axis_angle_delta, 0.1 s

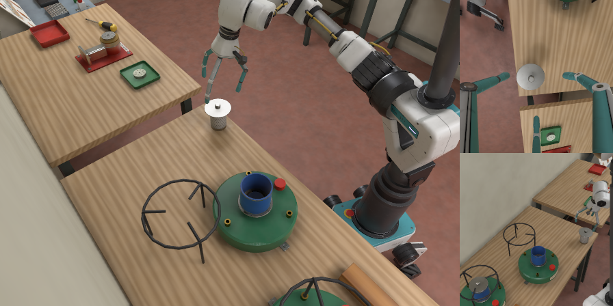R 565 -383 185, 19 -7 -98, 96 -19 20, 132, tips 0 -73 199, 63 36 200, -62 36 200. Base. Camera 802 475 938, -20 -60 -78, -95 32 -1

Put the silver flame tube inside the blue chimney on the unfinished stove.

position: 0.0 -0.2 -1.5; rotation: -0.96 0.21 0.16 0.8; gripper: 13.2; thumb: 0.0 0.0 0.0; index: 0.0 0.0 0.0; middle: 0.0 -0.1 0.0
base: 0.0 0.0 0.0
